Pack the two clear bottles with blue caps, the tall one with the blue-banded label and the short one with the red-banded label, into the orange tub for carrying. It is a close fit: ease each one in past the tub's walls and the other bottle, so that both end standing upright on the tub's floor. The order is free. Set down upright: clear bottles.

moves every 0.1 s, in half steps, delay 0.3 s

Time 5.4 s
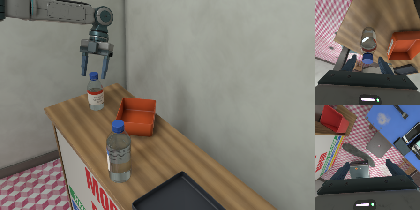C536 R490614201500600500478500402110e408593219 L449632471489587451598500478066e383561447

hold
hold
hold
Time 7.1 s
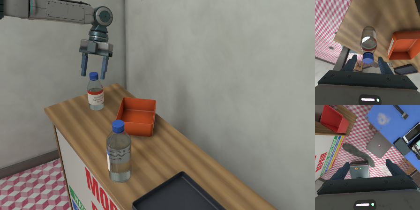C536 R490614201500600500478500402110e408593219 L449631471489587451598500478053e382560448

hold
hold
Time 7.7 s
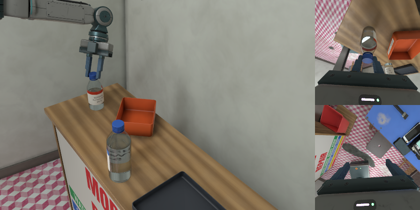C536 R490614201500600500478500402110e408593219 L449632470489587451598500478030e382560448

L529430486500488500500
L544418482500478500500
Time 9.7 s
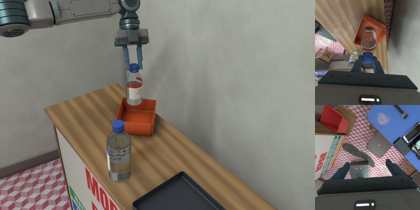C536 R490614201500600500478500402110e408593219 L488614458515586452595500530030e402566437

L499508494
L499522494
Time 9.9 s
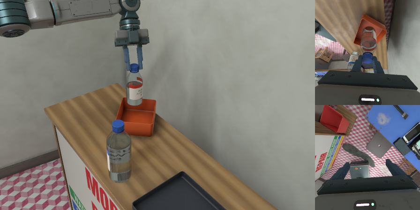C536 R490614201500600500478500402110e408593219 L489615458515586452595500530030e402566437

L499534494
L497546494
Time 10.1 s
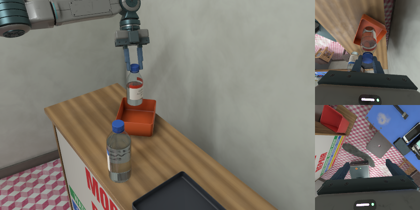C536 R490614201500600500478500402110e408593219 L489615458515586452595500530030e402566437

L496550497502500502500
L496550499
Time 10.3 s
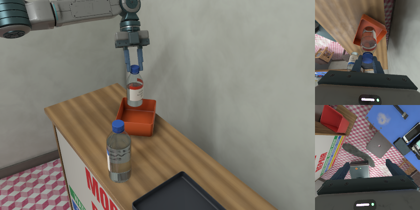C536 R490614201500600500478500402110e408593219 L489616458515586452595500530030e403567437

L496544499
L496532499
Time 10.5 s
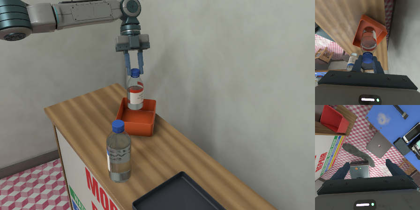C536 R490614201500600500478500402110e408593219 L489620458515586452595500530030e404568435

L496522497
L494514497
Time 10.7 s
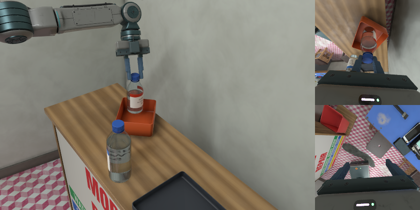C536 R490614201500600500478500402110e408593219 L489624458515587452595500530030e405569434

L496508497
hold
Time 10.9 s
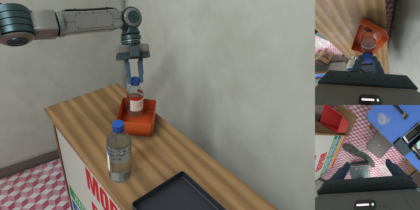C536 R490614201500600500478500402110e408593219 L489627458514587452595501530030e406570433

hold
hold
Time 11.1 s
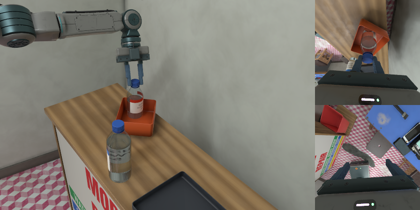C536 R490614201500600500478500402110e408593219 L489630458514587453595501530030e407571432

L496498497500500500535
hold
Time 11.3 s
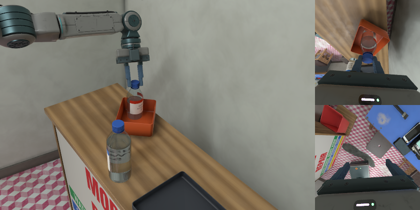C536 R490614201500600500478500402110e408593219 L489631458514587453595501530030e407571432

hold
hold
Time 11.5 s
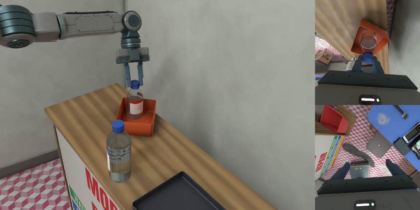C536 R490614201500600500478500402110e408593219 L489631458514587453595501530030e407571432

hold
hold
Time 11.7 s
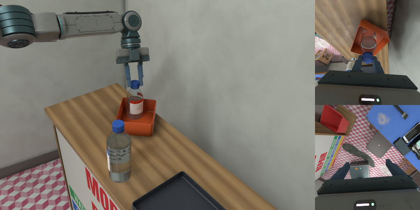C536 R490614201500600500478500402110e408593219 L489631458514587453595501530030e407571432

L496494499
L494486503
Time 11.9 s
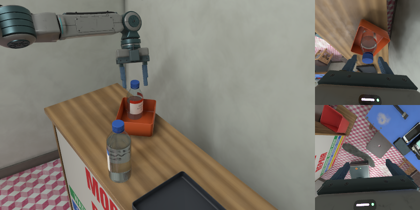C536 R490614201500600500478500402110e408593219 L489631458514587453595501530065e407571432

L493476507
L489454507502500500500
L484434502504500499500
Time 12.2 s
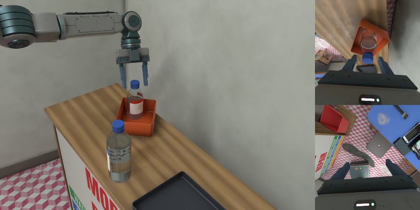C536 R490614201500600500478500402110e408593219 L489631458514587453595501530065e407571432

L482432468506500501500
L480442422508500501500
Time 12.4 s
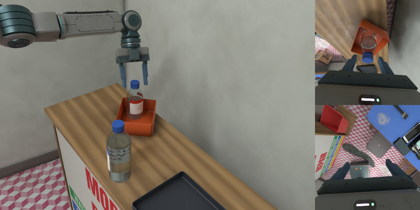C536 R490614201500600500478500402110e408593219 L489630458514587453595501530065e407571432

L480456377510500503500
L482466355513500504500
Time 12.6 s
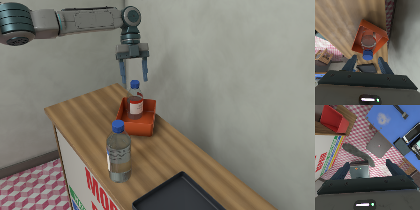C536 R490614201500600500478500402110e408593219 L489626459514587453595500530065e405569434

L483470347513500504500
L485474347513500504500
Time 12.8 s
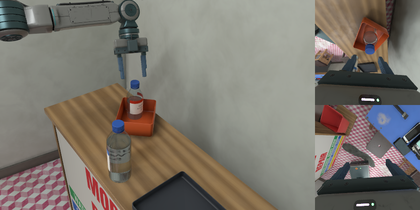C536 R490614201500600500478500402110e408593219 L488622457514588455595500530065e399569438

L487474348513502504500
L487474350515500504500
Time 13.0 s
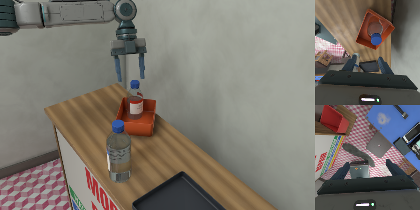C536 R490614201500600500478500402110e408593219 L486618445513590459595500530065e392567442

L485472353515500504500
L486470355514500502500
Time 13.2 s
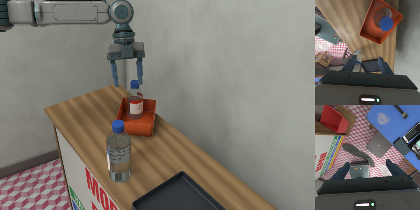C536 R490614201500600500478500402110e408593219 L485616433512592463595500530065e388566443

L487470363512500502500
L488474374510500503500
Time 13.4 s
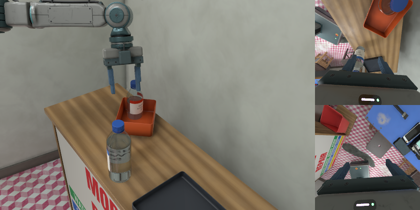C536 R490614201500600500478500402110e408593219 L485615424511593465595500530065e388568443

L491478400
L493484428504500501500
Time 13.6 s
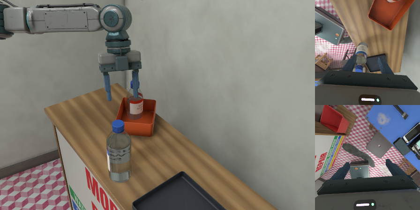C536 R490614201500600500478500402110e408593219 L483613410509595470595500530065e389572440

L495490458
hold
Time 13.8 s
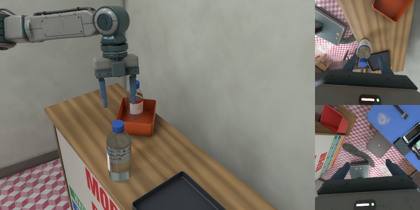C536 R490614201500600500478500402110e408593219 L482611400509596474595500530065e392578436

hold
hold
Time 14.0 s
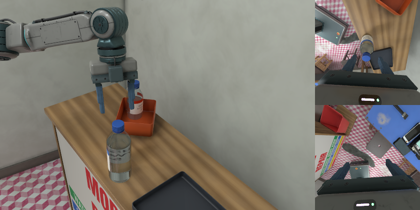C536 R490614201500600500478500402110e408593219 L482609393508596475595500530065e394583432

hold
hold
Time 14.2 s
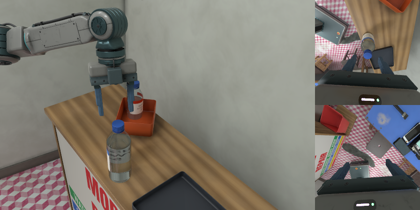C536 R490614201500600500478500402110e408593219 L482609391508597476595500530065e395585430

hold
hold
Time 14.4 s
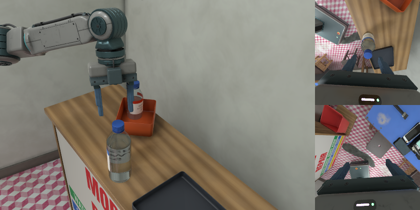C536 R490614201500600500478500402110e408593219 L482609390508597475595500530065e395585430

hold
L498498500
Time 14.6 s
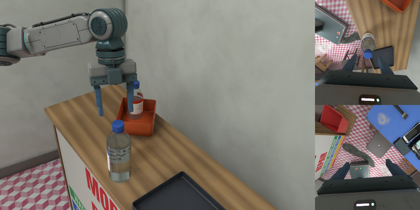C536 R490614201500600500478500402110e408593219 L482609390508597475595500530065e395585430

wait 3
L497504494
L499516490
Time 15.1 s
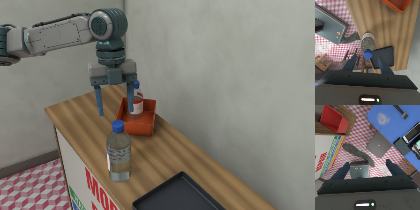C536 R490614201500600500478500402110e408593219 L482609390508597475595500530065e395585430

L502534486
L504548481
L504548481
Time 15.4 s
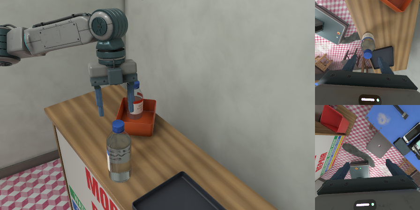C536 R490614201500600500478500402110e408593219 L482609390508597475595500530065e395585429

L502540486
hold
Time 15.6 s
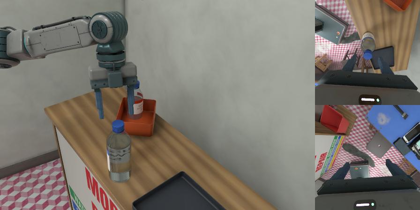C536 R490614201500600500478500402110e408593219 L482611390508597475595500530065e395587428

L498510496
hold
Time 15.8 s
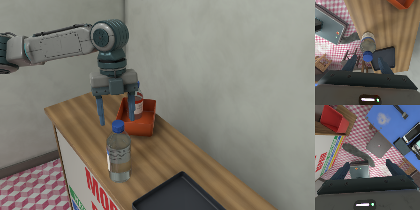C536 R490614201500600500478500402110e408593219 L483616388508597475595500530065e395590425

hold
hold
